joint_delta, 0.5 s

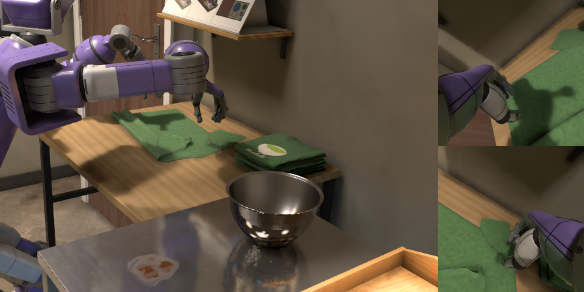R joints 133 33 -100 101 60 -75 81, 606 -87 88, 0 0 -100, 99 -13 0, 34, tips 15 22 124, 21 71 125, 4 71 125, -13 72 122. L joints 81 40 -28 111 44 -95 30, 575 203 87, 0 0 -100, -99 13 0, 34, tips 15 -22 124, 21 -71 125, 4 -71 125, -12 -72 122. Torso joints 306. Base. Camera -323 -1411 628, 55 75 -36, 81 -58 5

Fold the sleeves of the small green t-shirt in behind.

R463453504370495551436501t500500500i500500500m500501500r500500500 L515477485394483563443501t500500500i500500500m500500500r500500500 B500500500
